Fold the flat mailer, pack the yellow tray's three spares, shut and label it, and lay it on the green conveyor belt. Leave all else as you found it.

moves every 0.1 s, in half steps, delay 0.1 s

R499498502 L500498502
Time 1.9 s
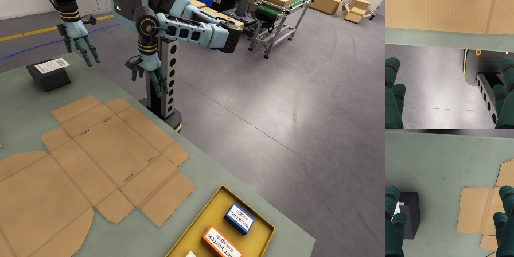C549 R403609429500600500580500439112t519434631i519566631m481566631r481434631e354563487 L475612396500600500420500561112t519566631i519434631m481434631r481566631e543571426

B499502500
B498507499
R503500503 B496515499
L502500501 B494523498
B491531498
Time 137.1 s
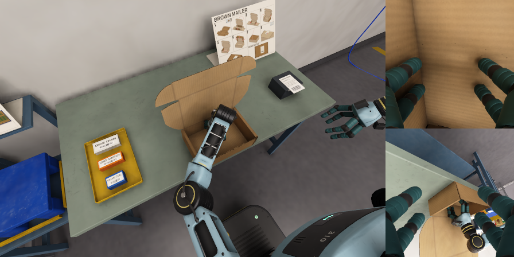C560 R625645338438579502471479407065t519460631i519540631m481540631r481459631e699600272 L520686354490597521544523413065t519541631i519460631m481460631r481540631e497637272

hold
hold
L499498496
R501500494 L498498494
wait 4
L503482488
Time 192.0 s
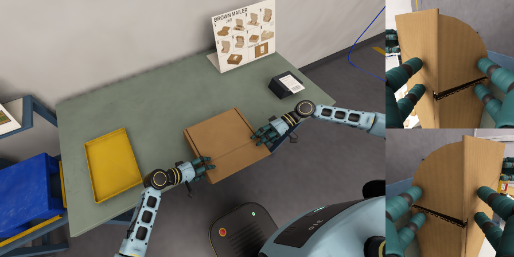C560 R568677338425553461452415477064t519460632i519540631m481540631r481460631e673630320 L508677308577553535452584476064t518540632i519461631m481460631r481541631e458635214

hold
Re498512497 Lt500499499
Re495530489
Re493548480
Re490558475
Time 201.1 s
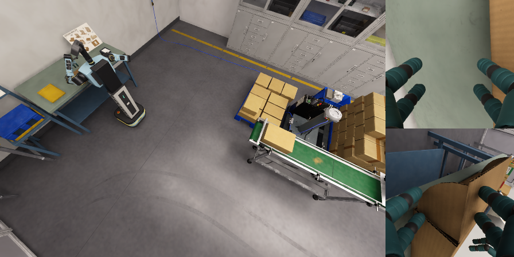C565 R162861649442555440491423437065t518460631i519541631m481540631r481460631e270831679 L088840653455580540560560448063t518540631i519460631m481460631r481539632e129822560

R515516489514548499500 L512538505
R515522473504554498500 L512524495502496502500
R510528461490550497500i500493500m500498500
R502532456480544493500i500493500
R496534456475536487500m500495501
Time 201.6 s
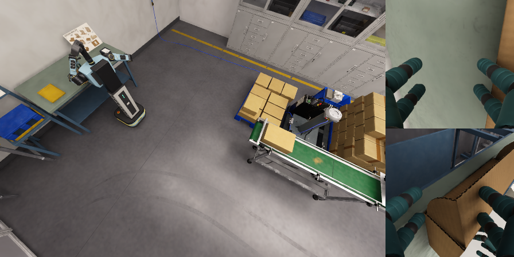C565 R164865647429558460473425440064t518460631i519541631m481544631r481460631e279828675 L089847656449579534565562456063t518539631i519460631m481460631r481539632e132823565

R488536457475528481500m500493501 L500502498t500502499
R480536459475520477500m500489501 Lt500502499
R470534461479514477500i500501500m500486501 Lt500503500
R462532468481508479500i500504500m500484501 Lr500501499
R457532474485504481500m500479502 Lr500503499
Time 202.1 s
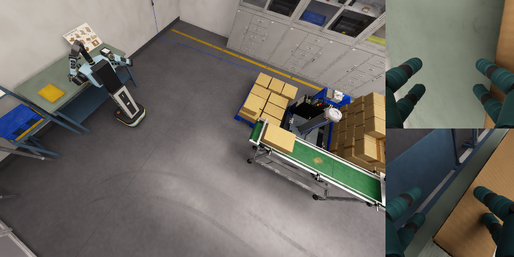C565 R162870639427557464455419462059t518460631i519535631m481552629r481460631e278838665 L089847657449579535565562456061t518537630i519460631m481460631r481537632e132823565

R451532480489500483500m500475502 Lt501507500r500505499
R448524493493500486500i500502500m500473502 Lt501509500r500507499
R452514500m500476500 Lt501510500r500508500
R466506504m500482499 Lt500510500r500509500
Lt500511500r500509500
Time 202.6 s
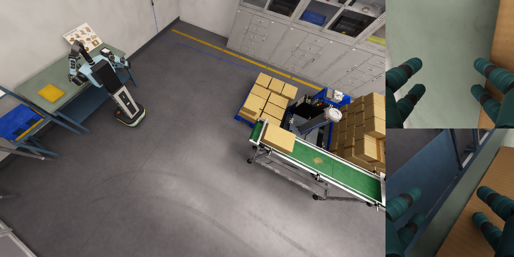C565 R153875635431560459449420468063t518460631i519539631m481534631r481460631e267846663 L089847656449579535565562456059t519536631i519460631m481460631r481536630e132823565

Rm500496500 Lt500511500r500509500
Rm500501501 Lt500512500r500510500
Rm500505501
Rm500507501 Lt500512500r500511500
Rm500510501 Lt500513499
R498500502t500503500i500496500m500499501r500504500 L504506498r500511500
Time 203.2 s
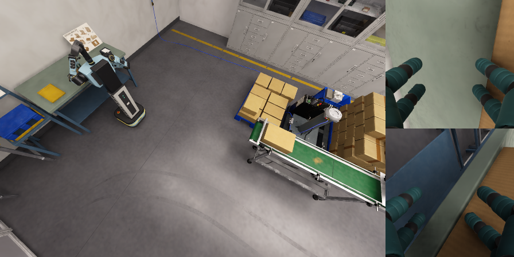C565 R151875635432561460448421468063t518460631i519540631m481527631r481460631e265847663 L089846657449579535565562456061t519538631i519460631m481460631r481538631e132822565

R516498505500502498500t500512500i500488500m500495501r500512500 L494490500t500513499r500511500
R541494510502502498500i500488500m500496500r500512500 L482468503r500511500
R564480539504502492500t500512500i500488500m500495500r500512500e555456525 L477440489
R576462572507504488500t500505500i500492500m500499500r500508500e560434543 L480414465502502502500t500497500i500505500m500505500r500496500
R577450600509504484500t500506498i500491498m500489497r500509498e557418555 L486414423504506504500t500482500i500519498m500518498r500477499
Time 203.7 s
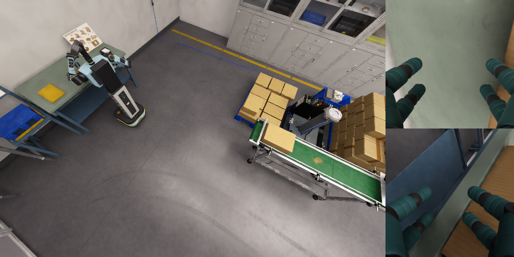C565 R158874639433563461445423468038t518473631i519527631m481523631r481472631e270844664 L086840656449579535565561456074t519550630i519460631m481460631r481548631e132820566

R574446614511506481500t500503500i500498500m500498500r500502500e553412551 L490428382504510506500t500493501i500499500m500499500r500495500
R558444621509512490500t500506499i500492498m500492498r500508498e549428528 L493444352504514508500t500497500r500498500
R543444628506520500500t500514496i500479493m500481493r500521493e544456498 L496452338504514508500
R523446633505530514500t500502500i500497500m500498500r500503500 L498454334504514508500
R509450640501540524500i500504502m500507502r500497502 L494456336504514508500i500498500
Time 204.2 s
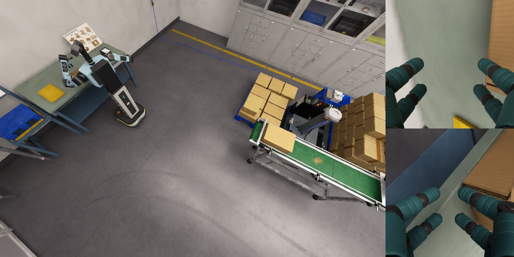C565 R171863665435570471437428469012t518485629i519513628m481510628r481487628e282828672 L084826631449575542558566453063t519540631i519461631m481461631r481539631e124824546

R497452642500546532500 L472472341504506508500
R493454643500550536500t500497501 L442490347504498508500
R497460640500550536500 L415510356504488508500
R505470634502550536500 L397522361504482508500
R518484625502548534500r500499500 L389526365504480508500
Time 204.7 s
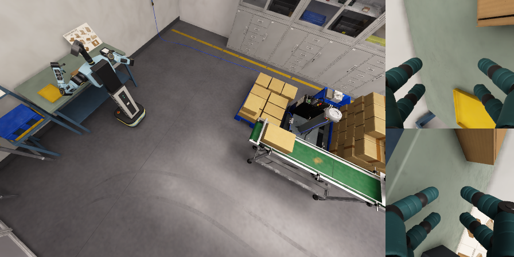C565 R170854692417555492447416487025t518480631i519520631m481520631r481480631e285833664 L076822602446570546554571455064t519540631i519460631m481460631r481540631e124828517

R532498613502546534500 L387528368504478508500
R541510606502546532500 L385530370504478508500
R545516600502544530500 L385530370504476510500
R547518598503544528500 L385530370504478510500
R549520596503544528500 L387530372504478510500
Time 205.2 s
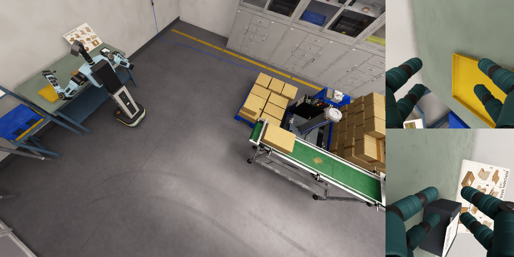C565 R176853719408532523468405502025t518479631i519521631m481521631r481479631e283841654 L050829571435565539556576467064t519540631i519460631m481460631r481540631e130826499

R549520596501544528500 L417522402502482508500
R547518596501544528500 L455512442
R536514572501534522500
R522510541
hold
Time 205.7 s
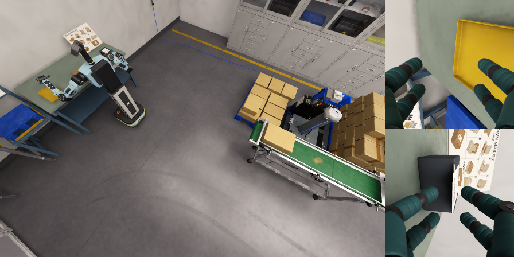C565 R185856737414515548487401507025t518479631i519521631m481521631r481479631e275849647 L036832556429562534556579473064t519540631i519460631m481460631r481540631e133825494

hold
R502500500
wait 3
L502498500
hold
hold
L512494427500480502500t500509500i500490500m500491500r500510500
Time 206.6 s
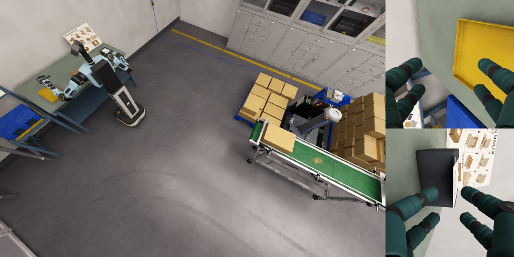C565 R186856739415514550488401507025t518479631i519521631m481521631r481479631e274850646 L036832556429562534556579473064t519540631i519460631m481460631r481540631e133825494

L523492357500460506500t500521500i500479500m500479500r500522500
L532488302500446508500t500523500i500475500m500475500r500525500
L533484286498442508500e588502423
L531484284498440508500t500508500e584524454
L531486282498436508500e577538474
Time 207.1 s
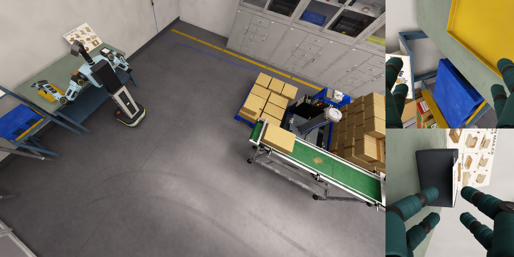C565 R186856738415514550488401507025t518479631i519521631m481521631r481479631e274850646 L041831524420558512558581491112t519564631i519436631m481436631r481564631e144823480

L531488278496434508500
L533488276496434508500
L535488276496434508500
L539488278496434508500
L561488289496430506500e532514498
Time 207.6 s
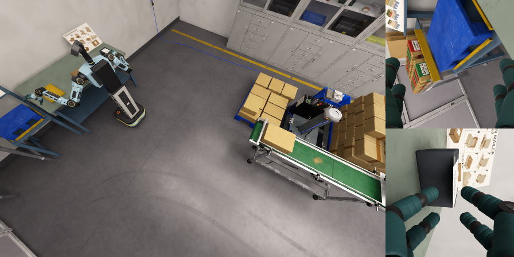C565 R186856739415514550488401507025t518479631i519521631m481521631r481479631e274850647 L047828477419553475551585515112t519566631i519434631m481434631r481566631e158831477

L590488305494426506500e538516500
L634488339494422504500e554526505
L670488375492422502500e569536513
L698490408492422500500e579540518
L711490425492422500500e581538522
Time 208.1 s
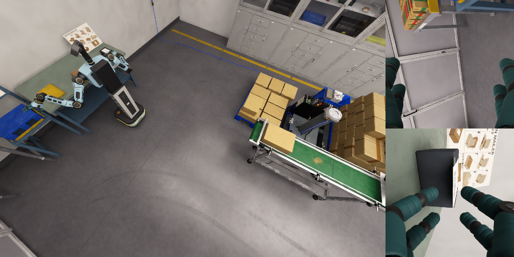C565 R186856738415514550488401507025t518479631i519521631m481521631r481479631e274850646 L071825441440550437535587535112t519566631i519434631m481434631r481566631e168836478

L715490433492420498500e581532522
L715492435494420498500e577524522
L713492437494422498500e573518522
L713492437494422498500e571512522
L713492437494422498500e567508523
